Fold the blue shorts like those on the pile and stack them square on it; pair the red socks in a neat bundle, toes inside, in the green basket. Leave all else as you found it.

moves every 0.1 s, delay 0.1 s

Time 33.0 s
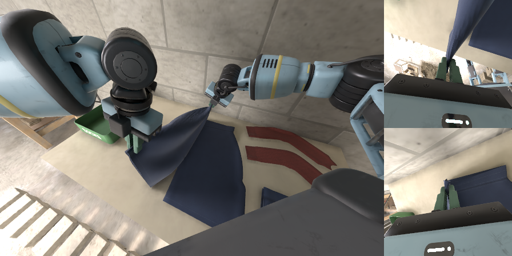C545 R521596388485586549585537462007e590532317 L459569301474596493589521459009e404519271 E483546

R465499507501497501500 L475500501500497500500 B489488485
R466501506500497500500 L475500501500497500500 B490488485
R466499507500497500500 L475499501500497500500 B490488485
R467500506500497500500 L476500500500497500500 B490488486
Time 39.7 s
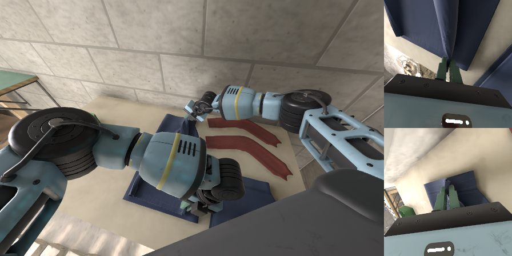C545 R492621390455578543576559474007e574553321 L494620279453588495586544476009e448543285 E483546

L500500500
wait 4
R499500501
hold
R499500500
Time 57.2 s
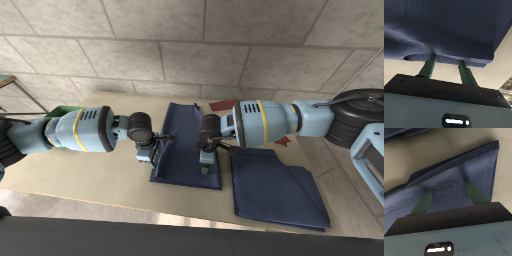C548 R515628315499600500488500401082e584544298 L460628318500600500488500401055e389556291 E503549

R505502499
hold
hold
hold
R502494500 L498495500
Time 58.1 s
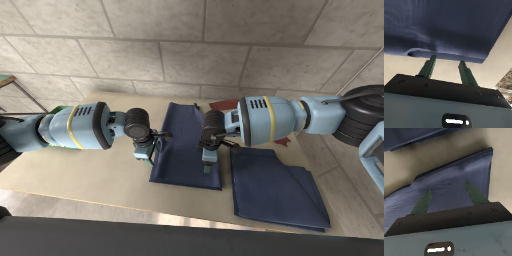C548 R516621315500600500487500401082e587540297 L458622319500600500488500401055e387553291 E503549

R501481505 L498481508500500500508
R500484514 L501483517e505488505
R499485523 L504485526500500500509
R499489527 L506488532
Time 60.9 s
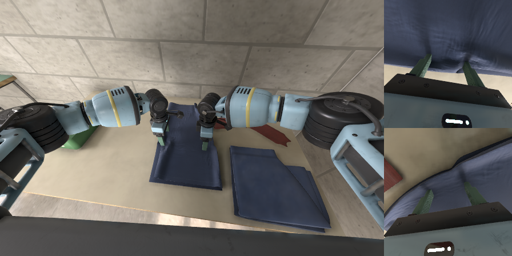C548 R516627342500600500488500401076e576547299 L466627348500600500488500401077e408556301 E503549

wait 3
R500502500 L500502500
R500504500 L500504500
R500504500 L500505500
R500503500
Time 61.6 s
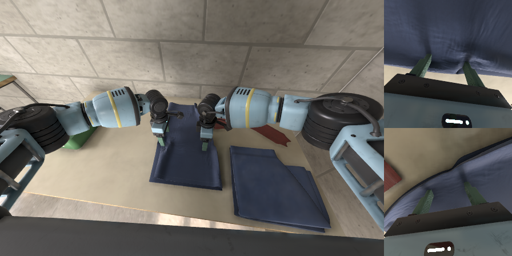C548 R516628342500600500488500401076e575548299 L466628348500600500488500401077e408556301 E503549

L500502500
hold
hold
R500502500500500500492 L500502500500500500490
L500502500500500500490
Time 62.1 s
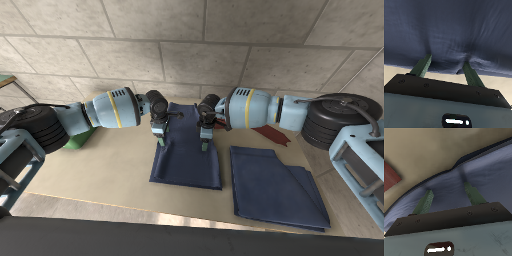C548 R516628342500600501488501401072e575548300 L466628348500600500488500401073e408556301 E503549

L500502500500500500497
R501502500499500500503 L499502500500500500504
R501502500499500500495 L499502500500500500493
R500502500500500500490 L500502500500500500490
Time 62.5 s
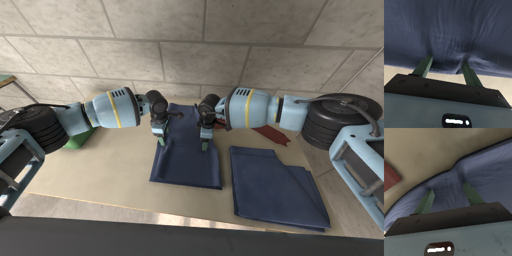C548 R516628342500600500488500401070e575548300 L466628348500600500488500401066e407556301 E503549

hold
R501502500499500500504 L499502500500500500504
R501502500499500500497 L499502500500500500497
hold
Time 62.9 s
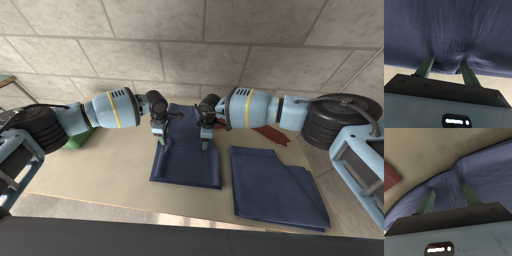C548 R516628342500600500487500401063e575548300 L466628348500600500488501401059e407556301 E503549

hold
hold
R500502499500500500492 L500502500500500500492
hold
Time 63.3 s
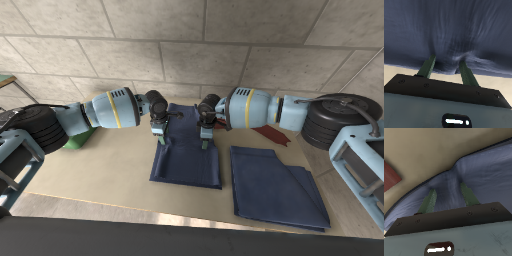C548 R516628342500600500488500401051e575548300 L466628348501600500488501401051e407556301 E503549

hold
hold
R500502500499500500495 L499502500499500501495
hold
L500502500500500500500
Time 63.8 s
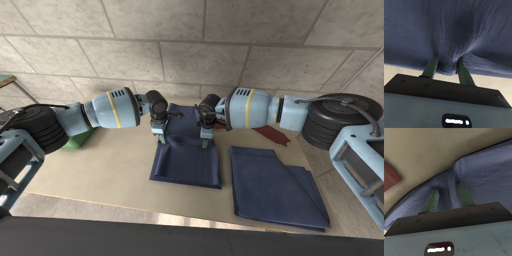C548 R516628342500600500487500401046e575548300 L466628348500600500488500401046e408556301 E503549

hold
R500502500500500499493 L499502500500500500493
hold
hold
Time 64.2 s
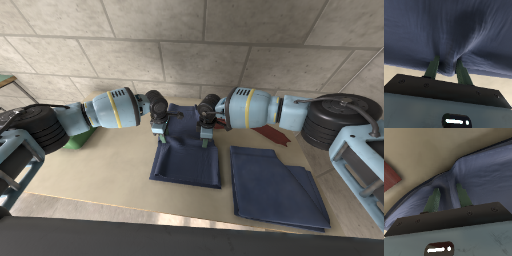C548 R516628342500600500487500401040e575548300 L467628348500600500487500401039e407556301 E503549

hold
R501502499499500500494 L499502500500500500494
hold
hold
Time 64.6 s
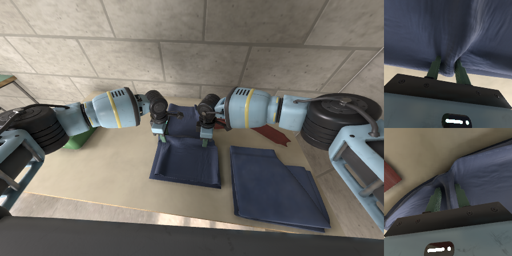C548 R516628342500600500487500401034e575548300 L466628348501600500487500401034e407557301 E503549

R500502500500500500500
R500502500500500500494 L499502500500500501494
hold
hold
hold
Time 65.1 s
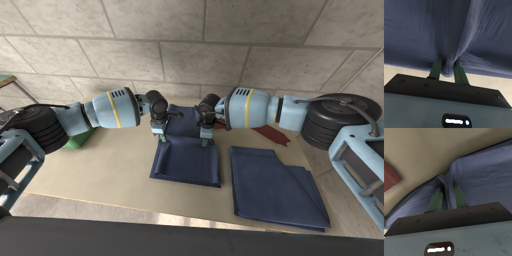C548 R516628342500600500487500401028e575548300 L466628348500600501487501401028e407556301 E503549

R501502499500500500493 L500502500499500500493
hold
hold
hold
R500502500499500500494 L499502500500500500494
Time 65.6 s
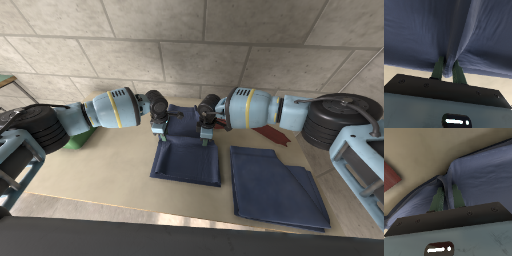C548 R516628342500600501487501401022e575548300 L467628348500600500487500401021e408557301 E503549

hold
hold
hold
R501502500500500500493 L499502499500500501494
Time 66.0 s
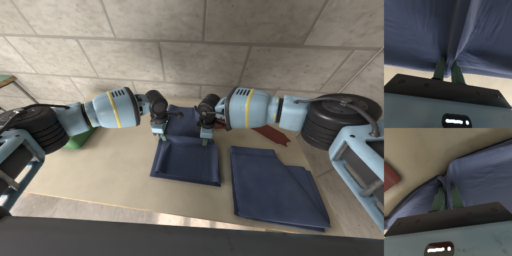C548 R516628342500600500487500401017e575548300 L466628348501600500487500401016e407557301 E503549

hold
hold
hold
R501502501500500499493 L499502500500500500494
R501502501500500499493
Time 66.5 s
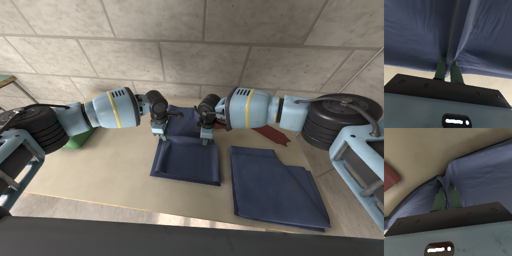C548 R516628342499600500487500401011e575548300 L466628348500600500487501401011e407556301 E503549

hold
hold
R501502501500500500495 L499502500499500500495
hold
hold
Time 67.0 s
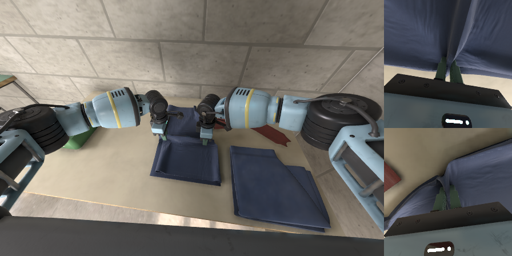C548 R516628342500600500487500401011e575548300 L466628348501600500487500401010e407557301 E503549

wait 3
R501496500 L499497500
R501490500 L499491500
R500484501 L499484500
R500481500 L500480499
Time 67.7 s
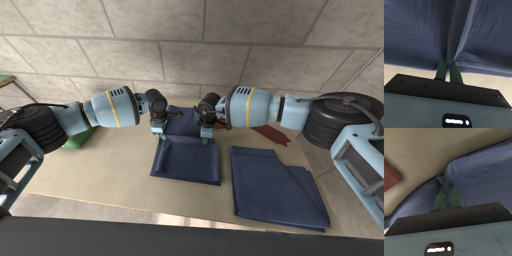C548 R516625342500600500487500401011e576546299 L466625348501600500487500401010e407555301 E503549

R501477500 L500478499e498486501
R501476500 L500477500
R500476500 L499476500
R500477499 L499477499
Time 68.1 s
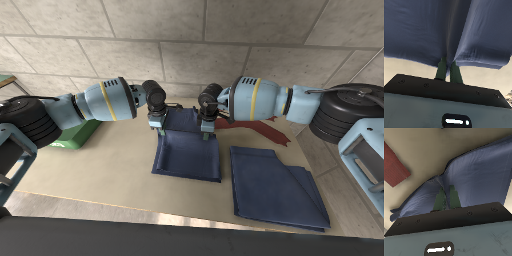C548 R516616342500600500487500401010e577542299 L466617348501600500488500401010e406551301 E503549

R500478500 L499478500
R501480500 L500480500
R501483500 L500483500
R501486500 L500486500
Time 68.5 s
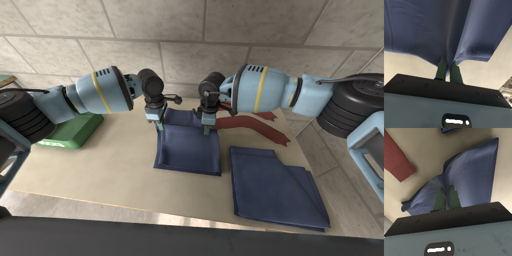C548 R516607342500600500487500401010e578537299 L466607348501600500488500401010e405547301 E503549

R501492500 L499492500
hold
R500500500
hold
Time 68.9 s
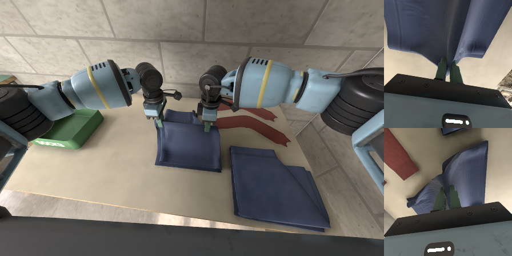C548 R516603342500600500487500401010e579535299 L466603348501600500488500401010e405545301 E503549

hold
R501499500 L500499500
R501492500 L500492500
R500484499 L500484500
R500478499501500500500 L499478499501500500500e497486499
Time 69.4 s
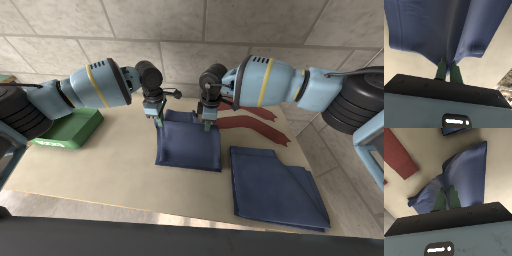C548 R516600342500600500487500401010e579533298 L466600348501600500488500401010e405544301 E503549

R500476499502499500500e501483498 L499476499502500500500
R500472500502500499500 L500472500503500500500
R501470500503500499500 L500469500503500500500
R501468499504500499500 L500468500504500500500
